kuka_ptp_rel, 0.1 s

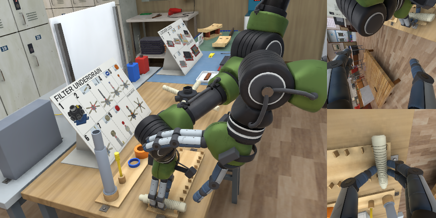R joints -47 20 56 -21 -100 -31, 434 96 30, 13 14 -98, 16 97 16, 19, tips 0 -17 145, 12 19 146, -12 18 147. L joints 1 -40 141 0 -84 -1, 356 225 245, 83 1 -56, -56 0 -83, 126, tips 0 75 145, 12 -74 147, -12 -74 147. Torso joints 754. Base. Camera 257 630 590, 24 -86 -45, -97 -22 -10

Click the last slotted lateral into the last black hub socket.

R: PTP_REL {A1 0.06, A2 -0.21, A3 0.88, A4 -0.07, A5 -0.60, A6 -0.30}
R: GRIP(3.1)
R: SET_index({index_x 0.0, index_y -1.5, index_z 0.7})
R: SET_middle({middle_x 0.0, middle_y -1.4, middle_z 0.7})
